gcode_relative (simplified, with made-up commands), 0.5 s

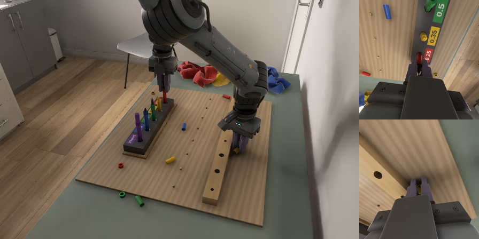R 373 -56 823, 0 1 -100, 91 -41 0, 14. L 62 102 909, 0 0 -100, -100 1 0, 14. Base. Camera 397 -755 1426, -25 77 -59, 95 30 -1

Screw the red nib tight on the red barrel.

T1 G91 G1 X0.0 Y0.0 Z0.0 A0.0 B0.0 C0.0 S0.0
T2 G91 G1 X0.0 Y0.1 Z0.0 A0.0 B-0.2 C-61.4 S0.0
